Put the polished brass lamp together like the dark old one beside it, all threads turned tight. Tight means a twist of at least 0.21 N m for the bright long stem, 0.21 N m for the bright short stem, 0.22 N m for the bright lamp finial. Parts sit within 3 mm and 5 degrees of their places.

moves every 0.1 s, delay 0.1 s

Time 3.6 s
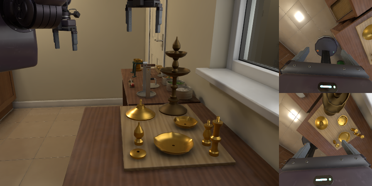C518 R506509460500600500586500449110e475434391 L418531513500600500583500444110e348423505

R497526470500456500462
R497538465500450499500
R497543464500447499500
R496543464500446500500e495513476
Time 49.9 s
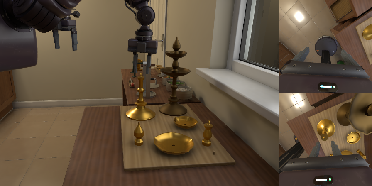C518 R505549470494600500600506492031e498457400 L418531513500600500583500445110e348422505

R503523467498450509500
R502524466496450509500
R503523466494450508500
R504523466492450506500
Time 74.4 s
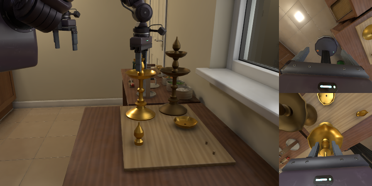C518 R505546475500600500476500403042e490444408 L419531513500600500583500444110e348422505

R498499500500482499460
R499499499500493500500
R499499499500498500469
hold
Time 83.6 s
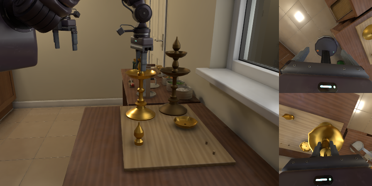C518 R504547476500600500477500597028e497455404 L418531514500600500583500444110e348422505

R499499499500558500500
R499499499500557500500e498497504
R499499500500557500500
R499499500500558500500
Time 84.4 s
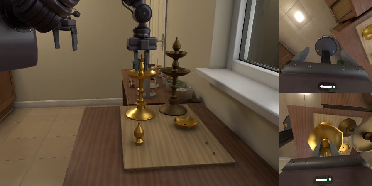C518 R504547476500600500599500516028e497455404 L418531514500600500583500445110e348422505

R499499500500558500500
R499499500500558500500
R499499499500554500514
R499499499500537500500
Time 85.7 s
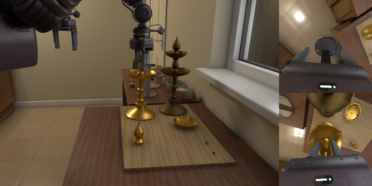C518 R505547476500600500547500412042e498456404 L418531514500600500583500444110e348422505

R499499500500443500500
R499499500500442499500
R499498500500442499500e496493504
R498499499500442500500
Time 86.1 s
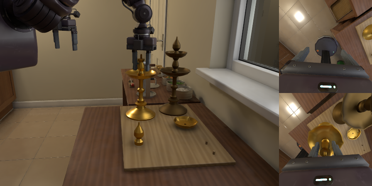C518 R505547476500600500599500483042e496452405 L418531513500600500583500444110e348422505

R498499499500442500500
R499499500500442500500
R499499500500442500500
R499499500500443499500
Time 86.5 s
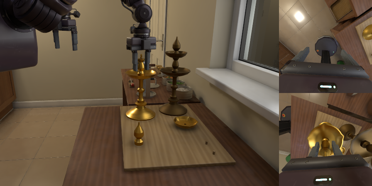C518 R505547476500600500582500557042e494449406 L418531513500600500583500444110e348422505

R498499499500443499500
R498499499500446500460e496495505
R498499500500463500460
R499499499500481500460
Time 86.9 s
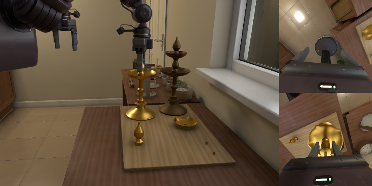C518 R504547476500600500512500599042e491445407 L418531514500600500583500445110e348422505

R499499499500493500460
hold
hold
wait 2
R499499500500521500500
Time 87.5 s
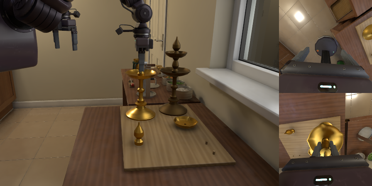C518 R505547476500600500494500600028e491445408 L418531513500600500583500445110e348422505

R499499500500541500500
R499500499500548500500
R499500499500549500500
R499500500500549500500
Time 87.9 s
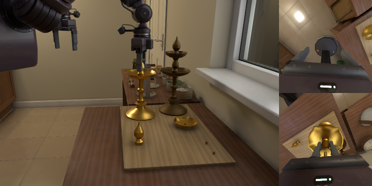C518 R505547476500600500542500591028e493448407 L418531513500600500583500444110e348422505

R499500500500549500500
R499501500500549500500
R499501500500549500500
R499501500500549500500
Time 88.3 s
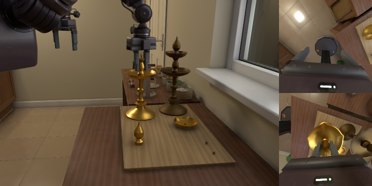C518 R504547476500600500593500538028e495451406 L418531513500600500583500444110e348422505

R499502500500549500500
R499502500500549500500
R499502500500547500500
R499502500500534500500
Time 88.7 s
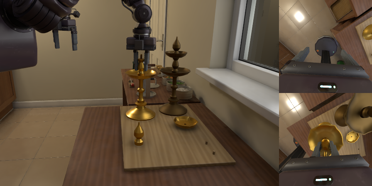C518 R504547476500600500594500466028e497454405 L418531513500600500583500444110e348422505

R499502499500518500500
R498502499500508500500
hold
hold
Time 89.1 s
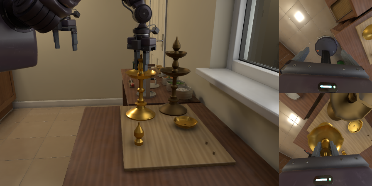C518 R505547476500600500579500438028e497455405 L418531513500600500583500445110e348423505

hold
R498502498500501500514
hold
hold
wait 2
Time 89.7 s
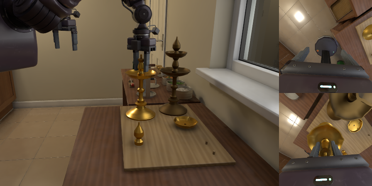C518 R505548476500600500578500437042e497456404 L418531514500600500583500445110e348423505

hold
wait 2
R499482500500496500500e494489501
R499466500500492500500e485475500
R498457500500490500500e481470500
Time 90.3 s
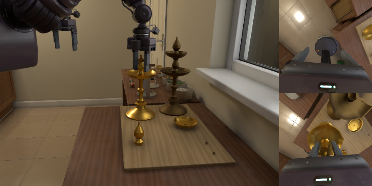C518 R505545476500600500579500439042e496454404 L419531514500600500583500444110e348422505

R498456499500489500540
R501459495500485500540e483479497
R505468490500481500540e481479495
R513496478499479500540e491492488
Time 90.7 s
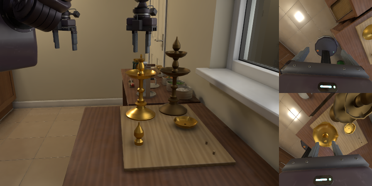C518 R505525474500600501591500458052e486441401 L418531514500600500583500445110e348422505

R520525467499478499540e504510481
R525539463500477500536e509518479
R527541465500477500500
R529541471500477500500
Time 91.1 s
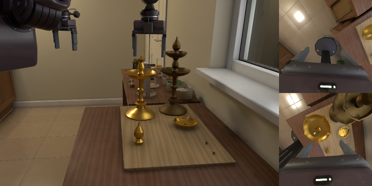C518 R513533463500600500599500486103e488445394 L418531513500600500583500444110e348422505

R532540477500476499500
R536539483500476499500
R539539488500477499500
R542539492500478499500
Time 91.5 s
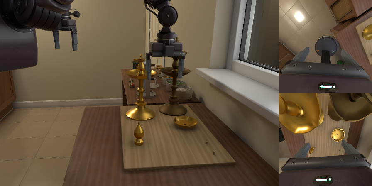C518 R528552452499600500597501522110e492452392 L418531513500600500583500445110e348422505

R541539495500478499500
R531544497500477499500
R520548499500477499500
R509544500501483499500
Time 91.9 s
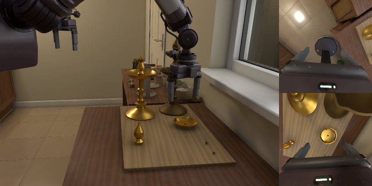C518 R546573449499600499582501557110e500461407 L419531514500600500583500444110e348422505

R501536501501490499500
R498525501
R497516501
R498507500
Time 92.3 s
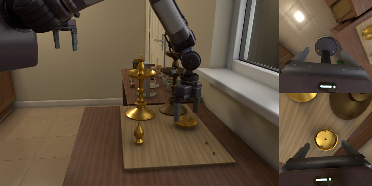C518 R548588449500600500573500568110e503468411 L418531513500600500583500444110e347422505

hold
hold
hold
R498504501
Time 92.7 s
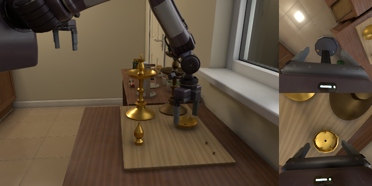C518 R548589449500600500574500568110e503468411 L418531513500600500583500444110e347422505

R498510501
R499511500
R499508500
R499504500
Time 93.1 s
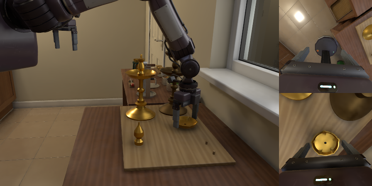C518 R548594449500600500574500568110e504470412 L418531514500600500583500445110e348422505

hold
R498499499
hold
R498499499500500500460
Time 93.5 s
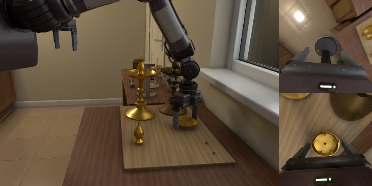C518 R548594449500600500574500568110e504471413 L418531513500600500583500444110e347422505

R499499500500500500460
R499498500500500500460
R499498500500500500460
R499498499500500500460
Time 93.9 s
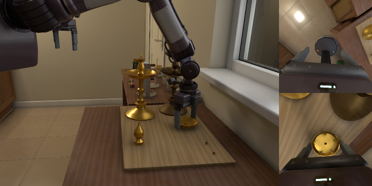C518 R548594449500600500574500568092e504471413 L418531513500600500583500444110e347422505

R498498499500500500490
R498498500500500500490
R499498500500500500490
hold
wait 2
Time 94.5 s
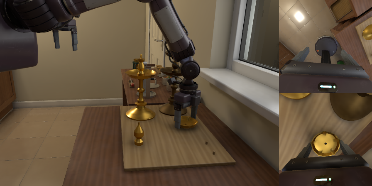C518 R548594449500600500574500568092e504471413 L418531513500600500583500444110e347422505

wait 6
R499480500500495500500
R499462500500488500500
R498447500500478499500
R497440499500469500500e483460499
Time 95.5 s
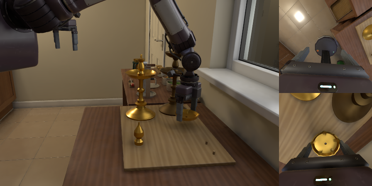C518 R548584449500600500564500577092e503466411 L419531513500600500583500444110e347422505

R498436500500464500500
R499436500500463500500e480466497
R499436500500463500500e484477490
R496437501499463500500e486483488
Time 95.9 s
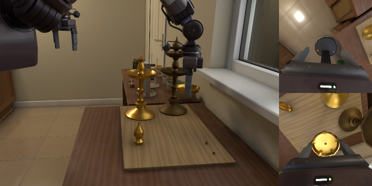C518 R548557450500600500516500599092e494449409 L418531514500600500583500445110e348422505

R487440506500460500500e486484490
R476446513500457500500e487486491
R463457521500457500500e492492492
R453468527499458500500e494494495
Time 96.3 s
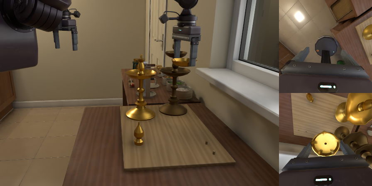C518 R539531455500600501448500586092e486441400 L418531513500600500583500444110e348422505

R449478529500461500500e494494500
R447482531500463500500e495494503
R447484530500464500500e494492508
R449486529500465501500e497495510
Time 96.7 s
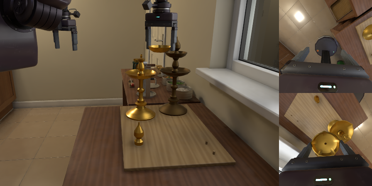C518 R520524466501600500413501550092e484439400 L418531514500600500583500445110e348422505

R459495523500473501500e502500510
R473506515500482501500e503501509
R486511507501491501500
R495510502
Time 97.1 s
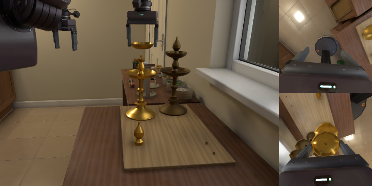C518 R505524475500600500401500516092e483437403 L418531514500600500583500444110e348422505

R498506500
hold
hold
hold
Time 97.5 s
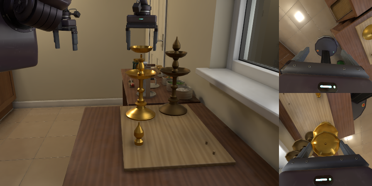C518 R505526475500600501401499515092e485438403 L418531513500600500583500444110e348422505

hold
hold
R499499499
hold
hold
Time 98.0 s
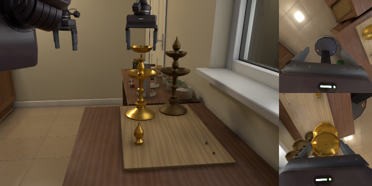C518 R505526475500600501401499515092e485439403 L418531513500600500583500445110e348422505

hold
R498501500499500499500
R498503500
R498504500
R498504500
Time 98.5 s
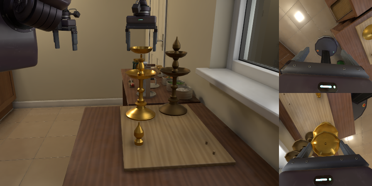C518 R505528476500600500401500515092e485439404 L418531514500600500583500444110e348422505

R499505499
R499506499e508508502
R498508499e510511501
R498509500e509510502
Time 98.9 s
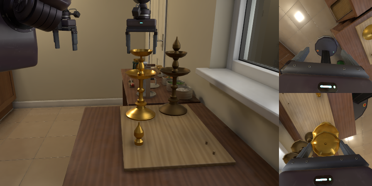C518 R505530476500600500401500515092e487440404 L418531513500600500583500444110e348422505

R498506500e505505503
hold
hold
R498500499500500500518
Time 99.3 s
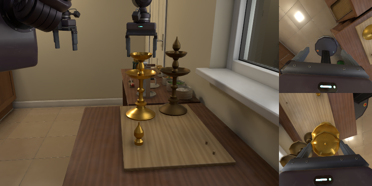C518 R505533476500600500401500515092e489443404 L418531513500600500583500444110e348422505

hold
hold
hold
hold
hold
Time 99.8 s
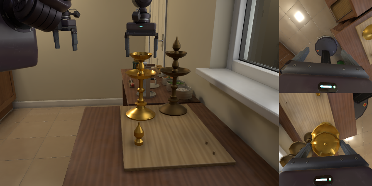C518 R504533476500600500401500515106e489443404 L418531513500600500583500445110e348422505

R499497500
R499490500
R499482499500498500460
R498474493500492500460
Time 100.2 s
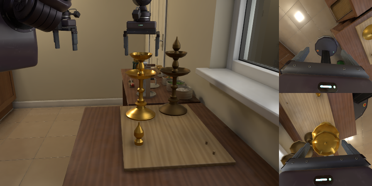C518 R505531476500600500401500515110e488443404 L418531514500600500583500444110e348422505

R497473483500485500460
R497495467500480500500
R498522453500477500460e497510463
R499535448500477500460e496515459
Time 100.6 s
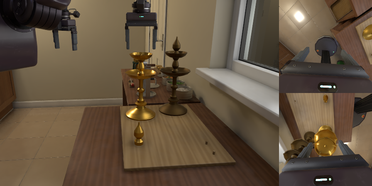C518 R504526465500600500400500490081e485441395 L418531514500600500583500444110e348422505

R498537447500477500472e496520459
R496536448499476500500e494521460
R495535449499476499500e486514465
R496536448499476499500e479504471
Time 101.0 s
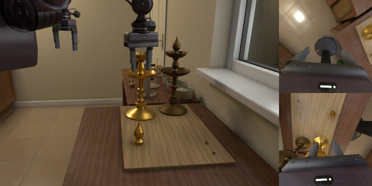C518 R503545440500600501412500452046e480450372 L419531513500600500583500444110e348423505

R496536447499476500500e476495478
R497537448499477500500
R497539453500478500500
R498539471500483500500
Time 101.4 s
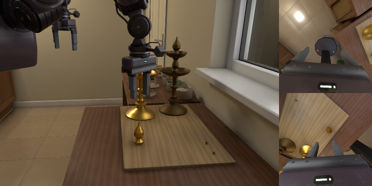C518 R502562418500600501435500424046e471448365 L418531513500600500583500445110e348422505

R499537489499489500500
R499528498499494500500
R498517500
R498507500
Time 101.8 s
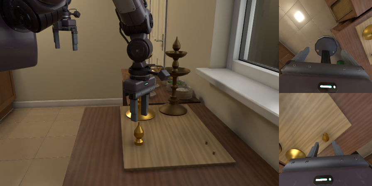C518 R502574415500600500443500418046e476452367 L419531514500600500583500445110e348422505

hold
hold
hold
hold
